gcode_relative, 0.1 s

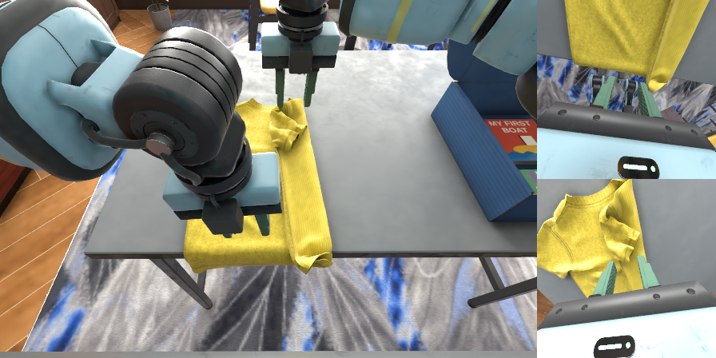R 613 -47 111, 0 -1 -100, 1 -100 1, 38. L 370 30 90, 0 -13 -99, 0 -99 13, 41. Base. Head 0 54. Camera 218 0 412, 58 0 -81, 0 -100 0

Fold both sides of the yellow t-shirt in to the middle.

T1 G91 G1 X-9.3 Y-14.8 Z3.7 A0.0 B-0.3 C0.0 S42.7
T2 G91 G1 X7.0 Y19.0 Z1.9 A1.2 B-0.4 C0.0 S40.5
